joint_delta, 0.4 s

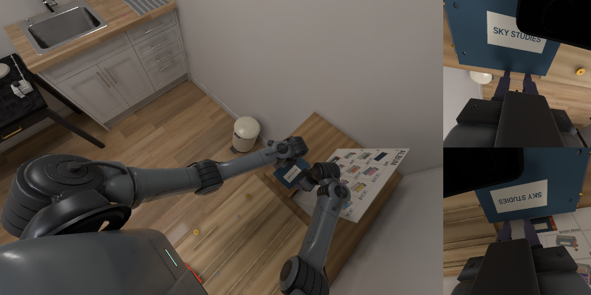R joints 34 -5 -10 55 -38 -88 -40, 581 -94 107, 0 0 -100, 100 -2 0, 30. L joints 34 -11 -18 52 -4 -88 -65, 583 38 107, 1 2 -100, -100 1 -1, 30. Torso joints 595. Base. Head 47 66. Camera 201 43 885, 28 30 -91, 73 -68 0

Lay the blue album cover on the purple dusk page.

R568502475387535561474499 L575481520366500560494500 B500500500 E500500
